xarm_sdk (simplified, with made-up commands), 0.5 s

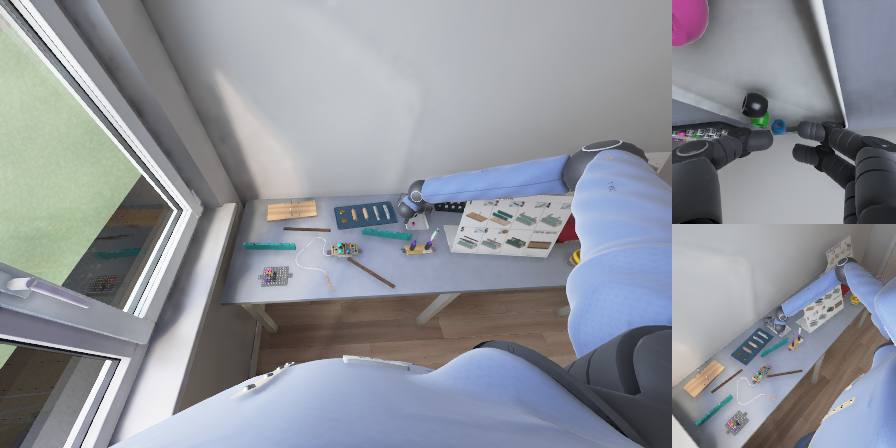R 860 -477 21, 63 -50 -59, 62 79 0, 24, tips 0 -24 158, 15 24 159, -15 21 159. Camera 131 -14 845, 61 -5 -79, -9 -100 0
arm.set_servo_cartesian([859.7, -477.0, 21.0, -179.7, 53.9, 142.1])
arm.set_gripper_position(135)
arm.move_thumb(0.0, -24.2, 158.3)
arm.move_index(15.2, 23.9, 159.3)
arm.move_middle(-15.2, 21.3, 159.3)

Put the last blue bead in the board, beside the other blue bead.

arm.set_servo_cartesian([859.6, -477.1, 20.7, -179.7, 50.1, 141.8])
arm.set_gripper_position(142)
arm.move_thumb(0.0, -24.2, 158.4)
arm.move_index(15.2, 25.2, 159.7)
arm.move_middle(-15.2, 21.7, 159.3)
